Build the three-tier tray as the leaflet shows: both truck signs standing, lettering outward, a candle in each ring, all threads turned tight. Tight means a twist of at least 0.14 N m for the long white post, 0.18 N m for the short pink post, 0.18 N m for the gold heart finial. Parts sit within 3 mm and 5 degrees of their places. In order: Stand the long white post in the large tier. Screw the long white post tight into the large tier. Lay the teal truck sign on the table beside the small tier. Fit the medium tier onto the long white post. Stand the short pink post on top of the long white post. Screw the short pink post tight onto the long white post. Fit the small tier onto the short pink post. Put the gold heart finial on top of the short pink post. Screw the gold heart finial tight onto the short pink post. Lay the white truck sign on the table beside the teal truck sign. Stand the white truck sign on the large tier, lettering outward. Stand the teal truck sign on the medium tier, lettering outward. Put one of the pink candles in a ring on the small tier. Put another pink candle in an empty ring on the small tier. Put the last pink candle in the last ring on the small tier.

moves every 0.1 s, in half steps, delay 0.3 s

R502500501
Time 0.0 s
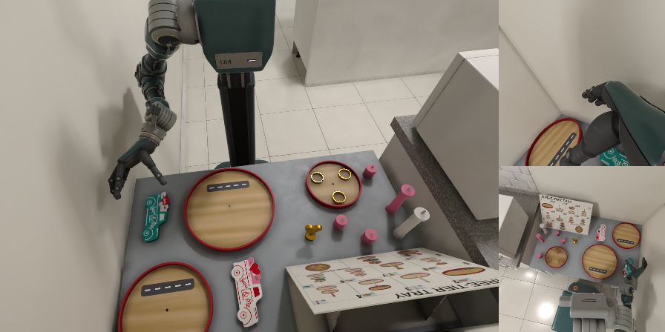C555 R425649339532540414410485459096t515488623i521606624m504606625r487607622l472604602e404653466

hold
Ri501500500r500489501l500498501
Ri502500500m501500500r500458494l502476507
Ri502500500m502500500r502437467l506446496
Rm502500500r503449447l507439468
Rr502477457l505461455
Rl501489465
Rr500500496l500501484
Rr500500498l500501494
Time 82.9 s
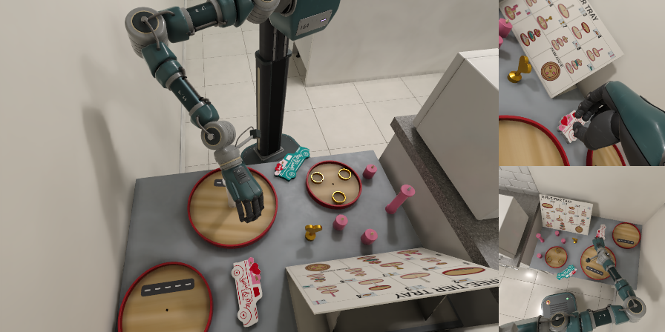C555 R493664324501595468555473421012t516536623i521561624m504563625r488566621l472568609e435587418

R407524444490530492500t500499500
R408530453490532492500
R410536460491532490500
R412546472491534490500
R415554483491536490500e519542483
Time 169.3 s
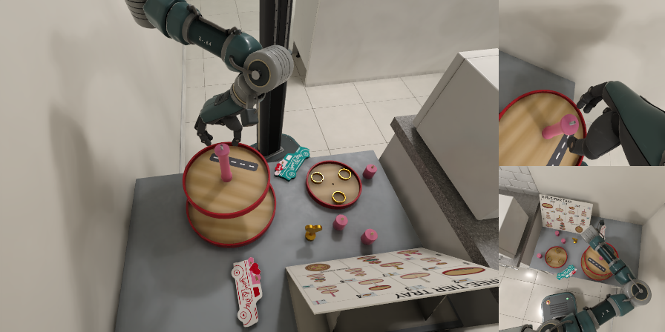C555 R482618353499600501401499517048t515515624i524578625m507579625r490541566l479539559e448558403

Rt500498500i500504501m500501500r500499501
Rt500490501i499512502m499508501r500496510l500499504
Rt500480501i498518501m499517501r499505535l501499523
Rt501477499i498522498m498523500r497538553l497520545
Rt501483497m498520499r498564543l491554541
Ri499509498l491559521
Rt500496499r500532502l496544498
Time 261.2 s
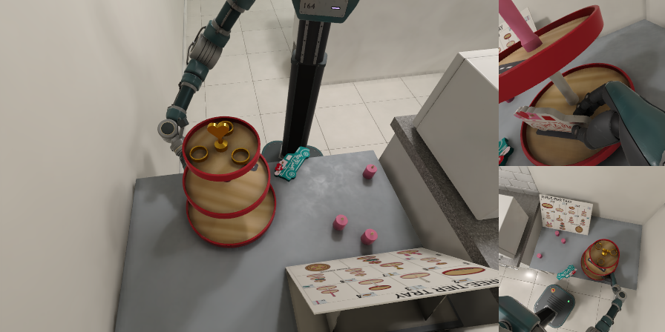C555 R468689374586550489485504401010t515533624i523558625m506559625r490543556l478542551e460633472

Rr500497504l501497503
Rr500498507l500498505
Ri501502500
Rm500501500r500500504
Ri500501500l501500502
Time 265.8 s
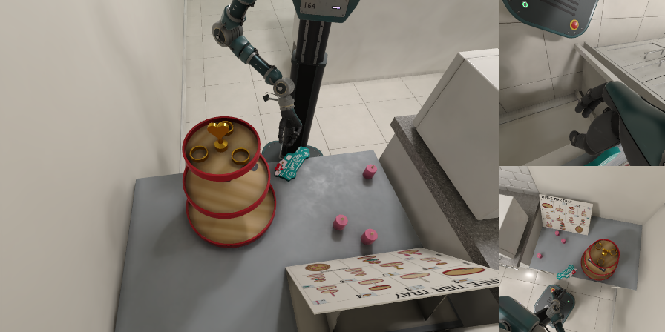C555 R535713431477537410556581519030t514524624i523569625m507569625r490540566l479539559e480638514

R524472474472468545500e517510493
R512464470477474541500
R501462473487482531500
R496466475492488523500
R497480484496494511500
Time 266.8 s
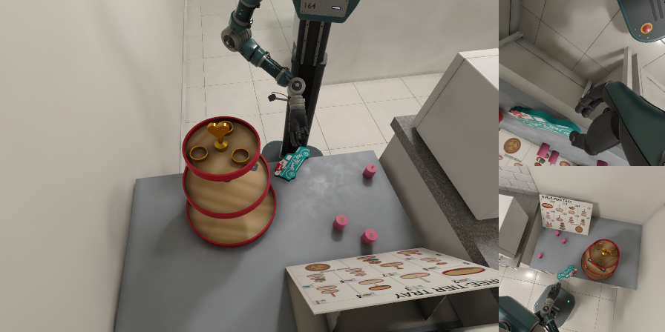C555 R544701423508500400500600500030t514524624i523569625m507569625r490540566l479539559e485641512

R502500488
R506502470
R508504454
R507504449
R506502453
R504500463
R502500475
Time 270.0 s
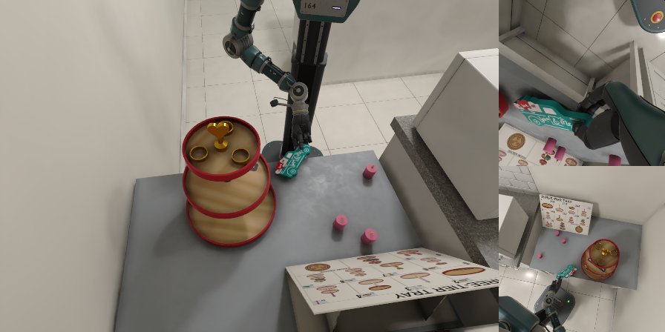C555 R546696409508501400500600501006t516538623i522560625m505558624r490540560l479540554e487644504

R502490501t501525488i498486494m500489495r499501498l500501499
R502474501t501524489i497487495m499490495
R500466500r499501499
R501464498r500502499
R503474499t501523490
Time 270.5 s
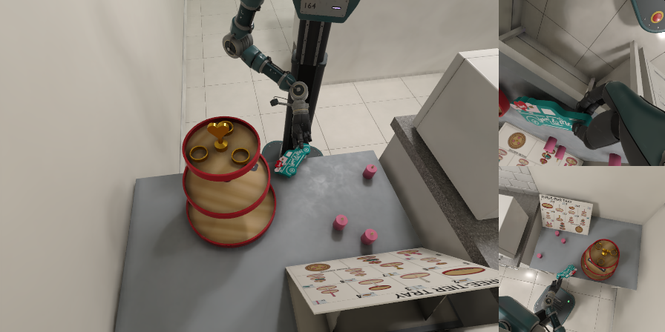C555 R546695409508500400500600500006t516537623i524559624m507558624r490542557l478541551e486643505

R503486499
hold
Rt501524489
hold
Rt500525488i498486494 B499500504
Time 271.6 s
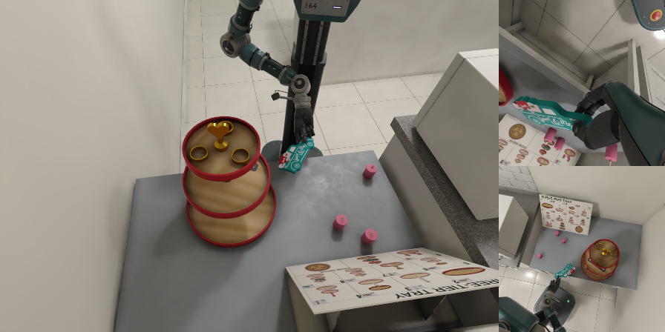C555 R550688410514501401500600501006t515537623i523559624m506558624r490543556l478542551e483643503

B483495568
Rt501526488m499490495 B485496559
B489496546
Rt500525489 B493497530
B497499513
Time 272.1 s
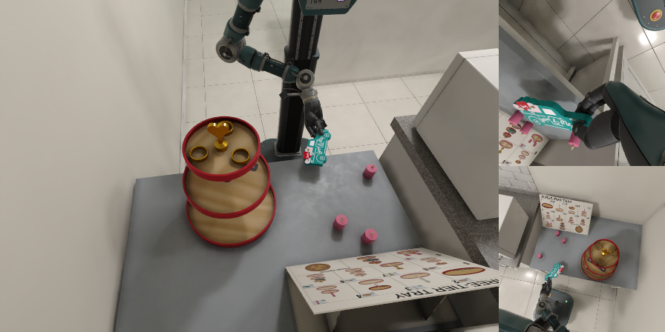C555 R567688421537500407500600500006t515537623i522559625m506558624r490543556l478542551e480643494

hold
hold
hold
hold
hold
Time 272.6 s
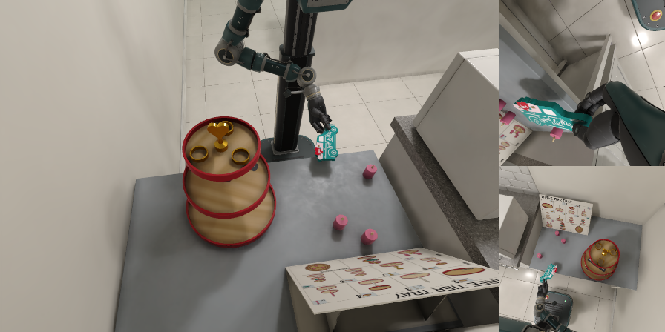C555 R571688425544500410500600500007t515537623i522559625m506558624r490543556l478542551e479643492

R489494496495492509500t500524489i499487495m500491496
R473488493487482519500
R446476484479474529500
R426466476476468534500
R411456471474466538500
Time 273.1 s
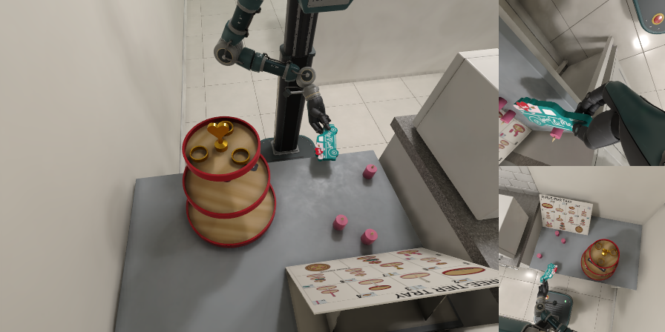C555 R569687424549500413494600496007t515537623i523559625m506558624r490543556l478542551e475641489

R403450468474466540500t500523490
R399448467474466540500
R399448467472468537500i499488495
R399448467472468537500
R400448465472470537500
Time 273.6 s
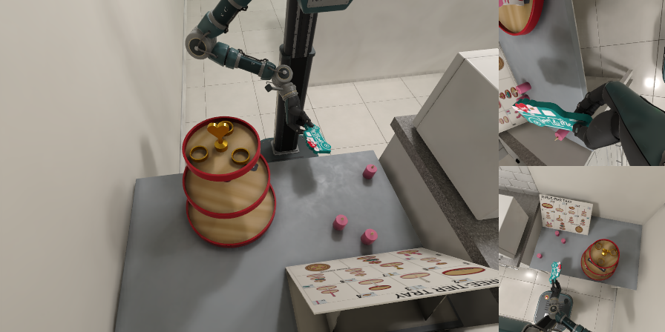C555 R546676417573503432467589469007t515537623i523559625m506558624r490543556l478542551e450622477

R400448465473470535500
R402448466473472535500
R402448466472472537500
R402448464472472537500
R402448464472472537500
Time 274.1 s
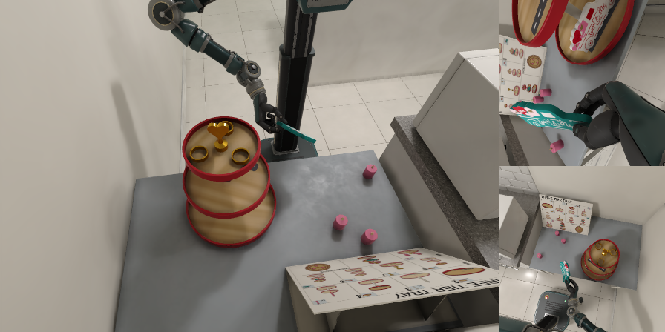C555 R520663409586516452455565439007t514537623i524558624m506559624r490543556l478542551e433590468

R402448464472472537500
R403448462470472538500
R408450462470474538500t503523490
R418454463470476536500
R431462468474478533500
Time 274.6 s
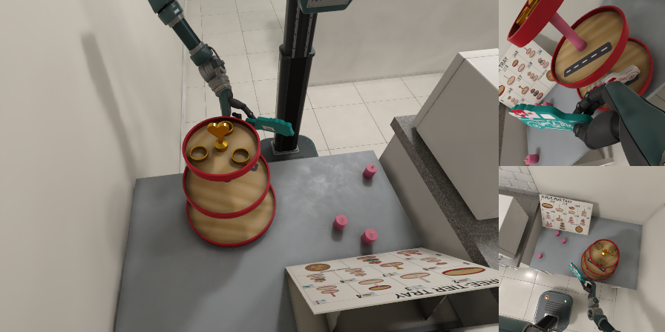C555 R494651400588536469457531415007t513537623i524558624m506559624r490543556l478542551e431558462

R452472473478482528500
R472484478485486520500
R488492487490492511500
hold
hold
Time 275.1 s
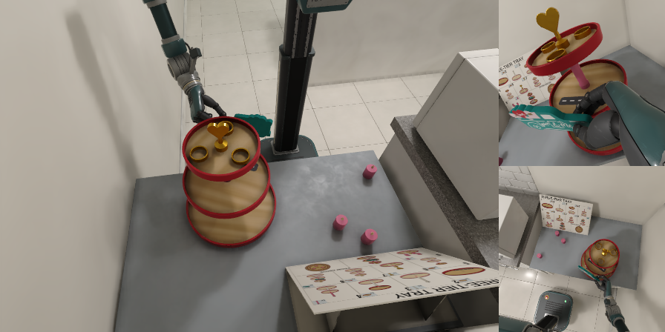C555 R477643391581554475470502405007t514537623i524558624m506559624r490543556l478542551e433546461

R503498503501502498500
Rt504524490i497489496
hold
hold
hold
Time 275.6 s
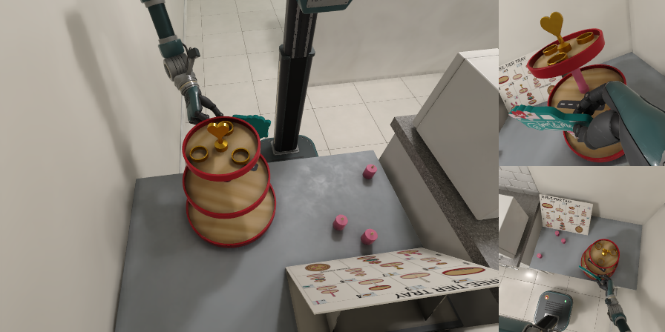C555 R477642391580554475470500405007t514537623i524558624m506559624r490543556l478542551e433546461

R503498503
hold
hold
Rt504522490
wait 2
R494498481500504500500
R487496459501508498500
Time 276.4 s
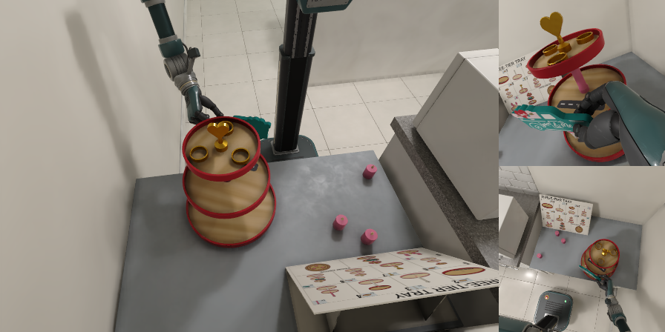C555 R477642391580554475470500405007t514537623i523559625m506559624r490543556l478542551e433546461

R483498445501510496500t504523490i498488495
R483500445501508498500
R484502448
R489504454
R493510466
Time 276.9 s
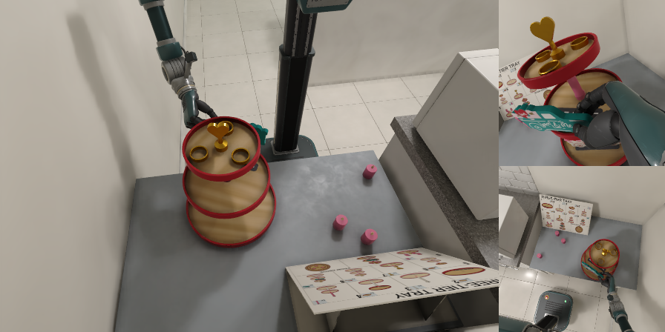C555 R474642382580553471465501406007t514537623i523559625m506559624r490543556l478542551e432551461

R493512477
R496514488
R498514495
R502510501
hold
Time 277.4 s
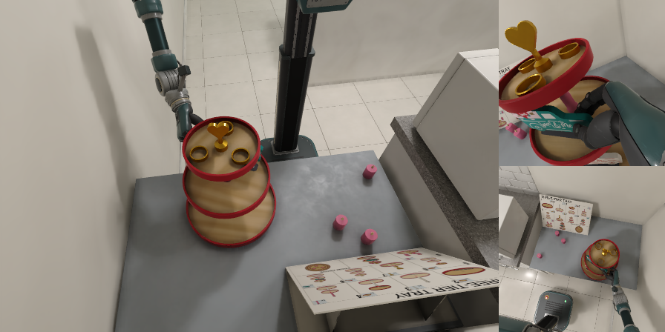C555 R471645372579553471465501406007t514537623i523559625m506559624r490543556l478542551e431560462

hold
hold
hold
hold
hold
R503496503
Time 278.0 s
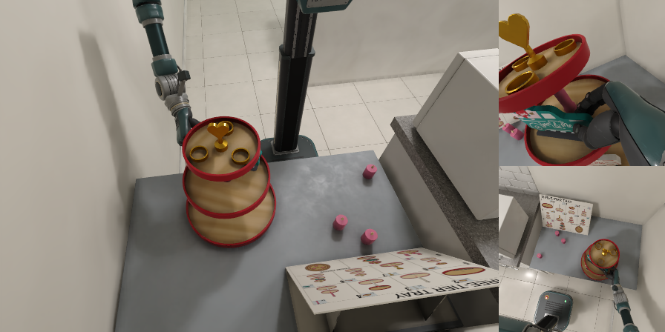C555 R470647371579553471464501407007t514537623i523559625m506559624r490543556l478542551e431562462

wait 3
R503504503496502499500
R503508503494502498500
R503510503
R503506503
R503506503498500499500t505524489m499489495
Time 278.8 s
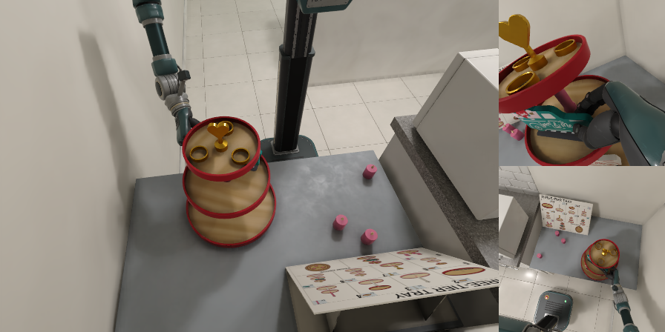C555 R471647371579553469464500407007t514537623i523559625m506559624r490543556l478542551e431564462

R503504503
hold
hold
Rt503518493i499490496m500492497
Rt501506498i500496499m500497499
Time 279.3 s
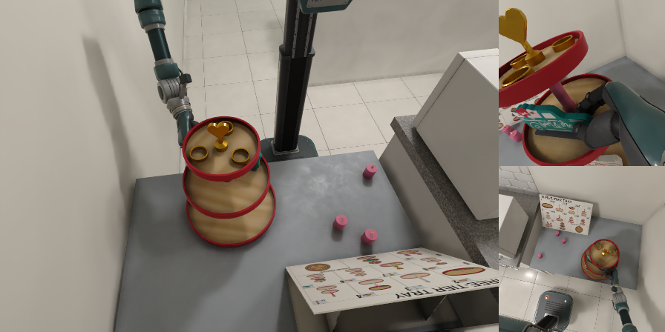C555 R471649371580552468464499407007t515537623i523559625m505559624r490543556l478542551e431566462

Rt500499500i500501500m500501500
Rt500499500m500501500
R503500503t500499500i499502500m500502500
Rt500498500i500502500m500502500
Rt500493500i500506500m500506500r500499501l500499501
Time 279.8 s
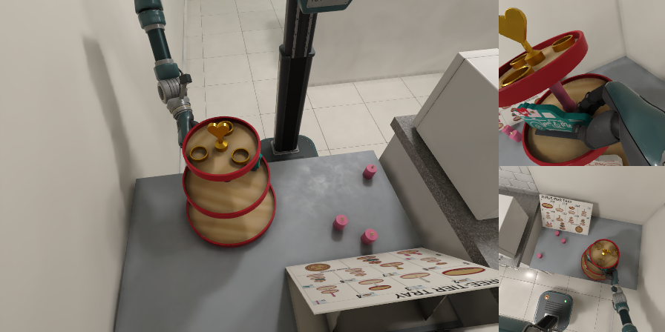C555 R471649371580552468464499407010t515535624i523560625m505560624r490543556l478542551e431566462

Rt500491500i501506500m500507500r500499502l501498503
Rm501505501r500498506l500498505
Rt500496501r500499504l500499503
R499496504m501501501r500498507l500500502
R487488508i500501500r500499505l501500502
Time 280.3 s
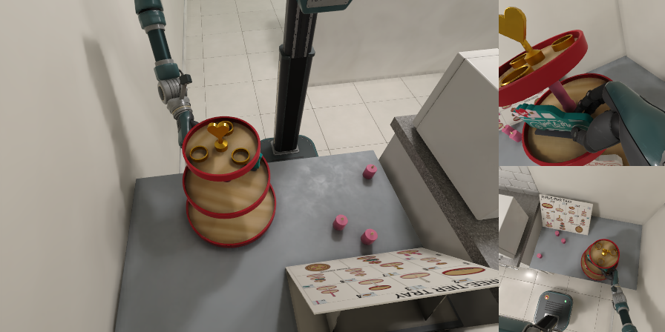C555 R471650371580552468464499407024t515528624i523566625m505567624r490542557l479540553e431566462

R472478514r500499503
R462470517r500500502
R460470518l500500502
R473478512
Rl500500502
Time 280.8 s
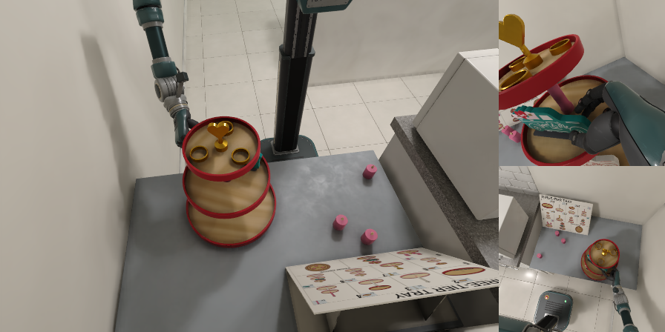C555 R466647372580552468464499407028t515525625i524568625m506568625r490540565l479539557e431560462

hold
hold
hold
R493488521
R486478540
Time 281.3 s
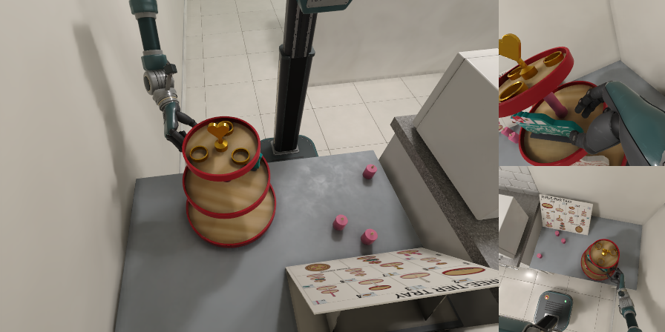C555 R462643374580552468464499407028t515525625i524568625m506568625r490540566l479539559e432556461

R500478561
R521484575
R544494581
R561502580
R572510574
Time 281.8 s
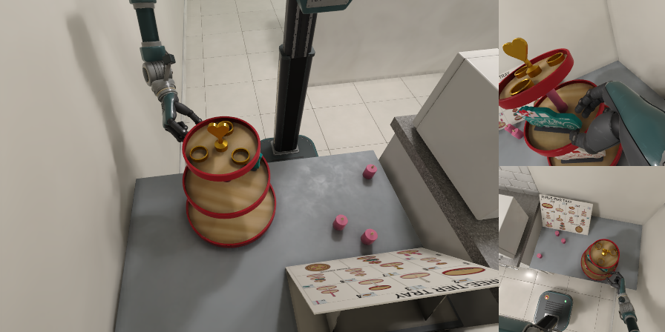C555 R461640385579552468463499407028t515525625i524568625m506568625r490540566l479539559e434546461

R574512566
R573514557
R568510547
R556506534
R545504524
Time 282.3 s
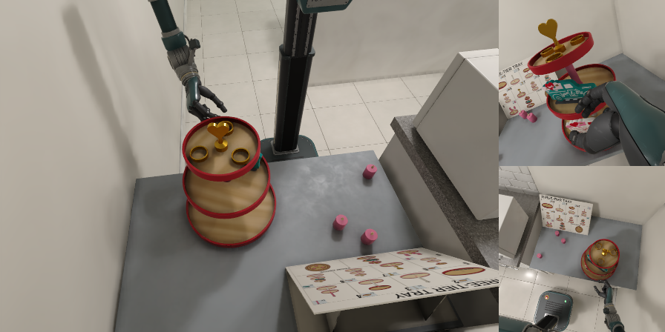C555 R478642403579552468463499407028t515525625i524568625m506568625r490540566l479539559e434544462

R528502512
hold
R502498501
hold
hold
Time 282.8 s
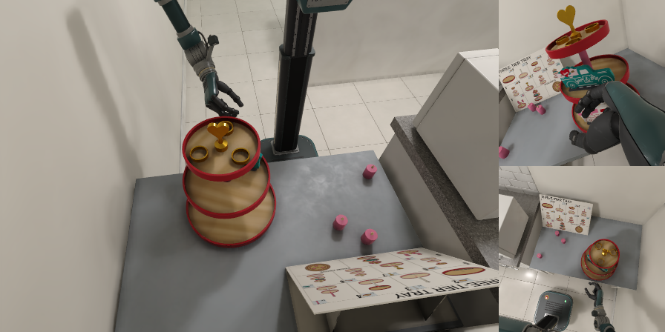C555 R487643408579552468464499407028t515525625i524568625m506568625r490540566l479539559e433547463

hold
R502500501
hold
hold
R502500501
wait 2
B500503503
B499513513
B497528528
B495542544
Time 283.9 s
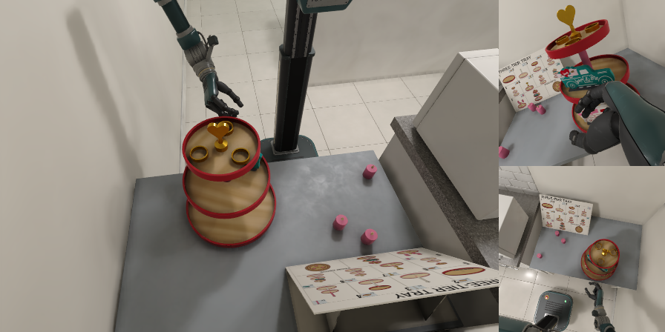C555 R487644408579552468464499407028t515525625i524568625m506568625r490540566l479539559e433547462

B493553555
B492560563
B492564566
B492563565
B492558560
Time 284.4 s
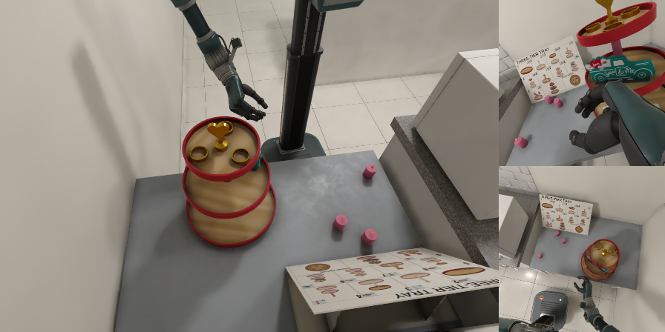C555 R518643405583552479477499403028t515525625i524568625m506568625r490540566l479539559e461547450

B493550553
B494539542
B497526528
B499511512
hold
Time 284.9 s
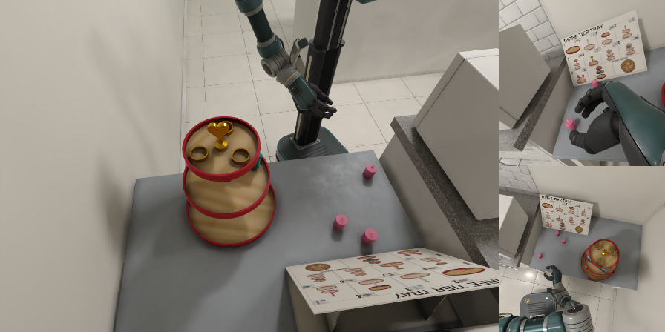C555 R568643409585552498498499400028t515525625i524568625m506568625r490540566l479539559e501547441

hold
hold
hold
hold
hold
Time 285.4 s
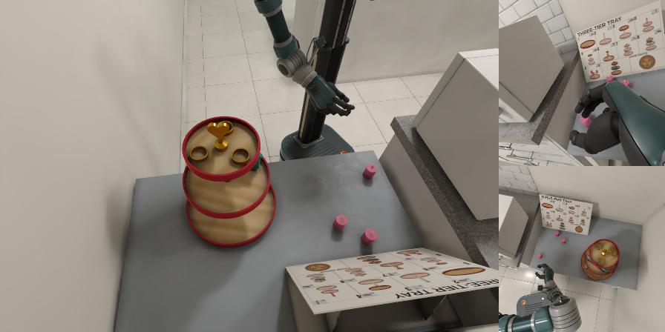C555 R574644410586552501501499400028t515525625i524568625m506568625r490540566l479539559e504547440

hold
hold
R493512478503508503500t500498500i500502501m500502500
R487526453506516506500t500492500i500508501m500508500
R478538429506520508500t500489500i500510500m500511500
